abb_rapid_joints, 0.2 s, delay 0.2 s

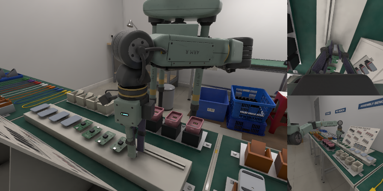R joints -45 102 85 90 77 95 46, 774 -6 28, 0 0 -100, 100 -3 0, 16. Torso joints 618. Base. Camera 1068 118 309, -87 -29 -39, -32 95 1
MoveAbsJ [-45.3,102.5,85.4,89.6,77.4,94.6,46.4], vmax, fine, tool0;
g_MoveTo 16.1;
Set_torso [618.1];
Set_base [0.0,0.0,0.0];

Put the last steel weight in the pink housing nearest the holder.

MoveAbsJ [-45.3,102.5,85.3,89.5,77.3,94.7,46.4], vmax, fine, tool0;
g_MoveTo 7.2;
Set_base [0.1,0.0,0.0];
